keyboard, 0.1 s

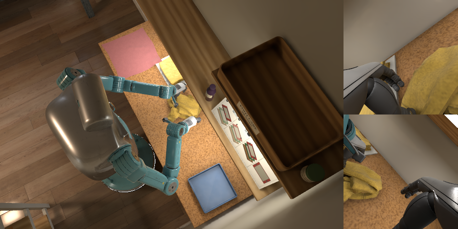R 85 1533 421, 0 100 0, 81 0 59, 96, tips 15 -12 123, 21 106 124, 4 106 125. L 39 1653 659, -1 100 0, -69 0 -72, 51, tips 15 -14 124, 21 -80 125, 4 -80 125. Base. Camera 1698, -1 95 30, 100 1 0

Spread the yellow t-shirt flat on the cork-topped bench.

L> f5
